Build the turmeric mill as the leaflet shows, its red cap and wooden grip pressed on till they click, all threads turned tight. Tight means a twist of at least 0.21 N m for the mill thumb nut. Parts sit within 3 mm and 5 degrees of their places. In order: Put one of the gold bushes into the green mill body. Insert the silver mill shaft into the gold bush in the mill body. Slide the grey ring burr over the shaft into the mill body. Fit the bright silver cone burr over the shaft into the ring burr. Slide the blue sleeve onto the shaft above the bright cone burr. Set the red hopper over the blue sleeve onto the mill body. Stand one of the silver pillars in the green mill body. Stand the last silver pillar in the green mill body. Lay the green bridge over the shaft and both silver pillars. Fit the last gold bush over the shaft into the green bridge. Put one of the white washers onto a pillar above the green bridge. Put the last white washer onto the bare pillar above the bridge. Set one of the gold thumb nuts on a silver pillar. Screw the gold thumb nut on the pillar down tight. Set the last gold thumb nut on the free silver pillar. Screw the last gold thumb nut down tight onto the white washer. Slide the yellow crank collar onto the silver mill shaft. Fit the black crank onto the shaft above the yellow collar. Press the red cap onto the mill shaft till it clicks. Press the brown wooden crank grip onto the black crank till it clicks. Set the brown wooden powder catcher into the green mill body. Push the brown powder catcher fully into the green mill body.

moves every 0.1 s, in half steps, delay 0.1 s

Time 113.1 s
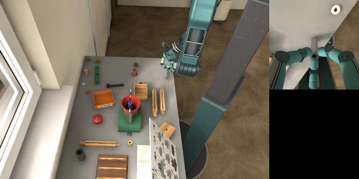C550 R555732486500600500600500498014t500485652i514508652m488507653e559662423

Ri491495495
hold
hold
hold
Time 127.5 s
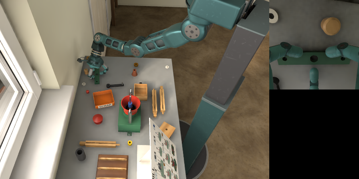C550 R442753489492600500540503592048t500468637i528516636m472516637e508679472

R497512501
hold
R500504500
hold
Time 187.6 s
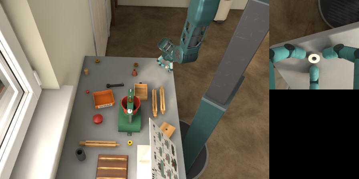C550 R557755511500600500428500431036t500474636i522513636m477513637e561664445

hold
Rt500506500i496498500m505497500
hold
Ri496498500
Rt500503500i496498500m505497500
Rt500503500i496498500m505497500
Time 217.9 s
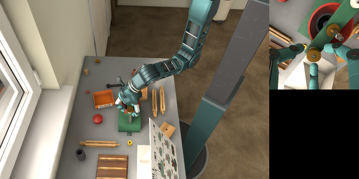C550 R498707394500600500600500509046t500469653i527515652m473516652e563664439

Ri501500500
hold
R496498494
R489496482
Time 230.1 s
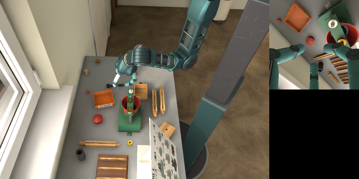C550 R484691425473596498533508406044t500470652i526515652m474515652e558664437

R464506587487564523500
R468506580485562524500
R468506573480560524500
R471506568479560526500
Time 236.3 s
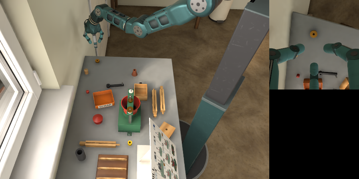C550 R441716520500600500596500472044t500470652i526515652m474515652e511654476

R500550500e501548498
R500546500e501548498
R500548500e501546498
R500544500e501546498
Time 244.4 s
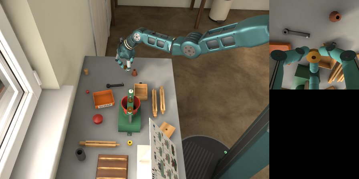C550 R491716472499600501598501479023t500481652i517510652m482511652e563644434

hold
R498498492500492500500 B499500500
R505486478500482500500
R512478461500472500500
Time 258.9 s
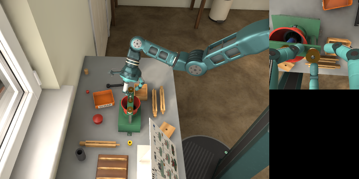C550 R498707424500600501541500591046t500469652i527516653m473516652e567655418

hold
hold
R486496497
R473494494
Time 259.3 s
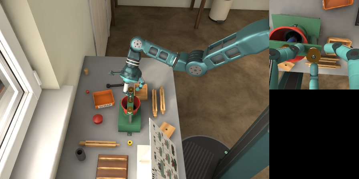C550 R498707424500600500541500591046t500469652i527516653m473516653e566654418

R473496483
R479500472
R469502469499500502500m504498499
R463502475m506496498
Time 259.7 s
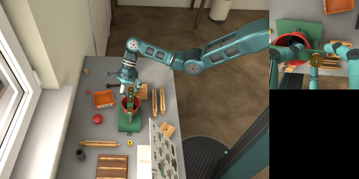C550 R493706420501600500541499591050t500469652i527516653m467519654e562651417

R493500484m509495498
R531502494m510494498
R548504524
R542502548m500500501
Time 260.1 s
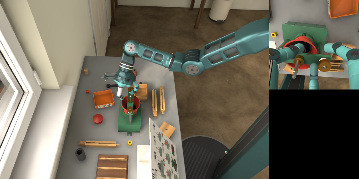C550 R492707417500600500541500591045t500469652i527516653m474515652e564652416

R523500540m498501501
Rm497502500
Rm498501500
hold
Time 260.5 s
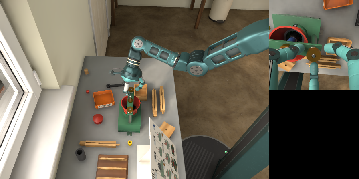C550 R498707424499600500542500591045t500469652i527516653m474515652e568655418

R500500500
hold
hold
R501500503
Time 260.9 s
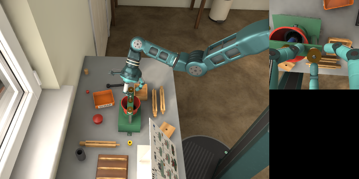C550 R498707424500600500541500591046t500469652i527516653m473516653e567655418

hold
R500500500
hold
hold
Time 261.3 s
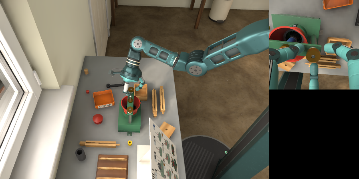C550 R498707424500600500541500591046t500469652i527516653m473516653e568655418

Rt500505500i495497500m505497500
hold
Rt500505500
Rt500505500i495497500m505497500
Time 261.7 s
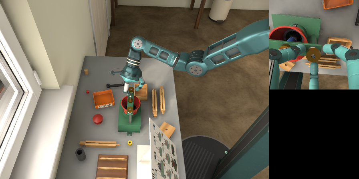C550 R498707424500600500541500591037t500473652i523513653m477513653e568655418

Rt500505500i495497500m505497500
Rt500505500i495497500m505497500
Rt500502500i495497500m505497500
Rt500499500i495497500m500500499
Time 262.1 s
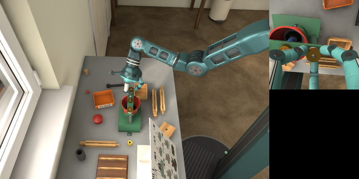C550 R498707424500600500541500591027t500478653i518511653m481511653e568655418

Rt500506497i493496496m508495496
Rt500519491i479488486m523487486
Rt500525488i473484481m529483481
Rt500523488i474485482
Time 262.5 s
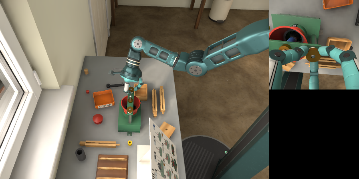C550 R498707424500600500541500591022t500479652i515509652m483510652e568655418

R500498500500522500500t500524487i473484481m528483480
R500498500500558500500t500524488i474485482m527484482
R500498500500586500500t500523488i475485483m526484482
R500498500502598501500i475485483
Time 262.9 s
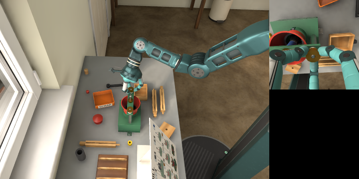C550 R498707424500600500570500572022t500479652i515509652m483510652e572659416

R498498499502598501500
R498498499501600503500
R497498501499578502500t500526486i472483480m529482479
R497498501499542502500t500529484i469481476m533480475
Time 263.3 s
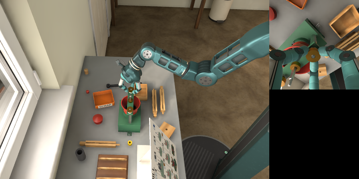C550 R499707424500600500599500515022t500479652i516509652m483510652e579663411

Rt500531481i466479471m535478471
Ri465479471m535478471
Rt500530482i465479471m535478471
Rt500516492i480488488m520488488
R499496502501504498500t500500501i499500500m501500500
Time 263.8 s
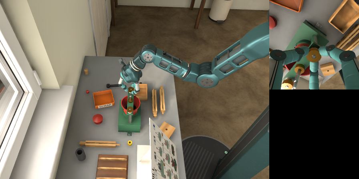C550 R498707424499600500600501510022t500480652i516509652m483510652e579663410

Rt500499500i501500500m499500500
Rt500499500i501500500m499500500
R501500503500480500500t500498499i501500499m499500499
R502502501500440500500t500498499i501501499m499500499
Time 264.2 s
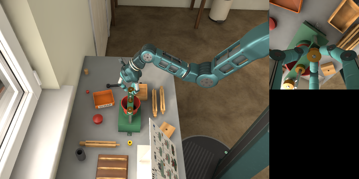C550 R498707424500600500600500509027t500478652i518511653m480511653e578663410

R502502501500410500500t500495500i505503500m496502499
R499500502500400500500
R499500502500400500500m497502500
R500500500498400499500i502501500
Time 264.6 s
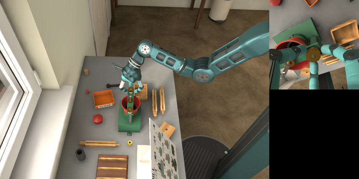C550 R498707425500600501571500571037t500473652i523513653m477513652e573659416

R500500500498422499500
R498498499500460500500
hold
hold
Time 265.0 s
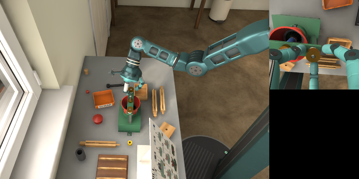C550 R498707424500600500541500591038t500473652i524514652m476514652e568655418

hold
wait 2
R498502499
hold
hold
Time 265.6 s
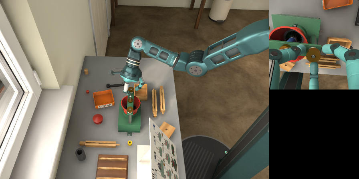C550 R498707424500600500542500591038t500473652i524514652m476514652e567655418

hold
Rt500504500i496498500m503498500
hold
Rt500504500i496498500m503498500
Rt500504500i496497500m503498500
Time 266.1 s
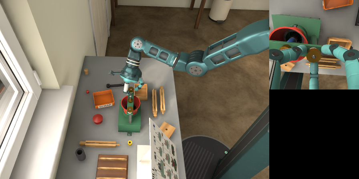C550 R498707424500600500542500591032t500476652i521512652m479512652e567655418

Rt500504500i496497500m503498500
Rt500504500i496497500m503498500
Rt500501500i498499499m501500500
Rt500512494i484491491m515491492
Rt500523487i471484480m528484481
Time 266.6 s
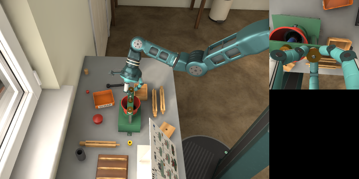C550 R498707424500600500542500591026t500479653i518510653m481511652e567655418

Rt500530481i464479470m536479472
R500498500500520500500i465480472m534480473
R500498500500558500500
R500498500500586500500t500529482
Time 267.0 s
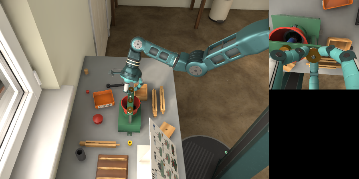C550 R498707424500600500550500587022t500481652i515509651m483510651e570657417

R500498500500598500500
R498498499500600500500
R498498499502602501500
R501498503502582501500i464479471m532481475
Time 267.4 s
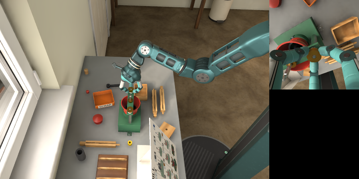C550 R498707424500600500593500537021t500482651i517510652m483510651e577662412

R503500499499544502500t500526484m534480474
hold
Rt500525485i468481473m537479473
hold
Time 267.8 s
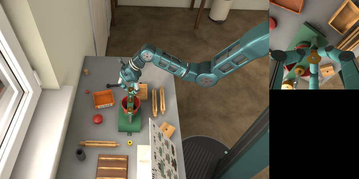C550 R498707425499600500599501511021t500484650i514508651m480512651e578663410

R503498495t500513494i482490489m521488490
Rt500499500i499500500m501500500
R503498495i501500500m499500500
R503498495t500499499i501500499
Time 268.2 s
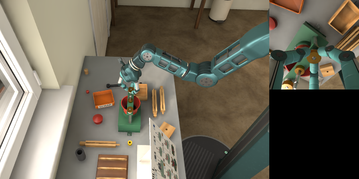C550 R498707425499600500599501510024t500482651i516509652m479512652e578663410

Rt500499499i500500499m499500499
Rt500498500i500500499m498501500
Rt500493501i506503499m495503500
Rt500493502i507504500m497502501
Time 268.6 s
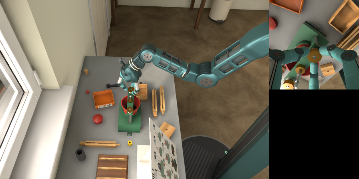C550 R498707424499600500600501510029t500480650i519511652m477513652e578663410

Ri507504500m499501500
R500490500t500499501i501501501m503498500
R500474500
R499464502m502499500
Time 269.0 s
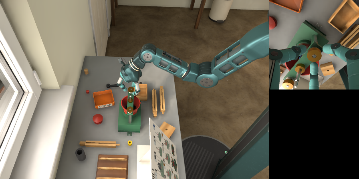C550 R498705424500600500600500510038t500474652i525514652m476514652e578663410

R500466500
R502476501
R500488500
R500496500
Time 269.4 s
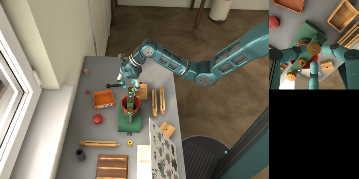C550 R498699424500600500600500510036t500474652i523513653m477513652e577662411

hold
hold
B503500499
B512500497
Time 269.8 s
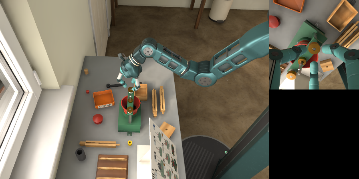C550 R498699424500600500600500510036t500474652i523513653m477513652e576662411

B524500495
B537500492
B548500489
B558499486
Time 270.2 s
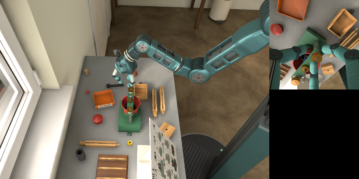C550 R488699434499600500600501508036t500474652i523513653m477513652e565662419

B564499484
B567499485
B568499486
B566499485
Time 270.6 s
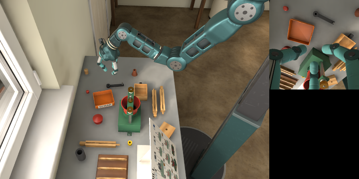C550 R466699456500600500600500503036t500474652i523513653m477513652e544662437

B561499486
B554499488
B543500491
R505498498500500500500 B531500494
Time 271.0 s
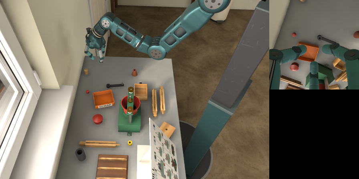C550 R449700475500600500600500500036t500474652i523513653m477513652e527662453

B519500496
hold
R504496495
hold
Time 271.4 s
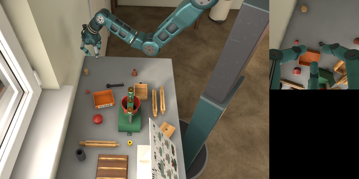C550 R446699478500600500600500499036t500474652i523513653m477513652e523662456

R501498498
hold
hold
hold
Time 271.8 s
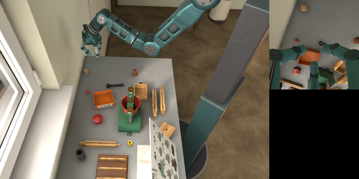C550 R446699478500600500600500499036t500474652i523513653m477513652e523662456

hold
hold
R506500492500492500500
R510500482500482500500
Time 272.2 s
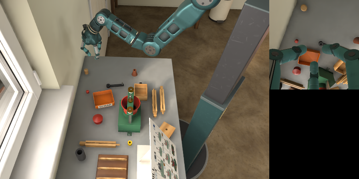C550 R447699477500600500600500501036t500474652i523513653m477513652e523662456

R517500464500474500500
R527500446500468500500
R538500425500464500500
R546500411500464500500
